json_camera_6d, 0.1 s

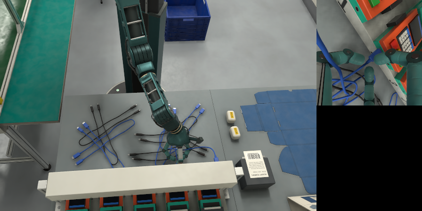R 83 238 1075, 2 94 33, -82 21 -54, 19, tips 0 -18 135, 16 9 135, -15 9 135. Base. Camera 1086, 4 -52 -85
{"arm": {"position": [0.083, 0.238, 1.075], "rotation": [0.575, 0.260, -0.776, -0.818, 0.205, -0.537], "gripper": 0.019, "thumb": [0.000, -0.018, 0.135], "index": [0.016, 0.009, 0.135], "middle": [-0.015, 0.009, 0.135]}, "base": [0.000, 0.000, 0.000]}

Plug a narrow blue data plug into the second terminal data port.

{"arm": {"position": [0.082, 0.241, 1.076], "rotation": [0.576, 0.258, -0.776, -0.817, 0.207, -0.538], "gripper": 0.015, "thumb": [0.000, -0.016, 0.134], "index": [0.012, 0.007, 0.134], "middle": [-0.011, 0.007, 0.133]}, "base": [0.000, 0.000, 0.000]}
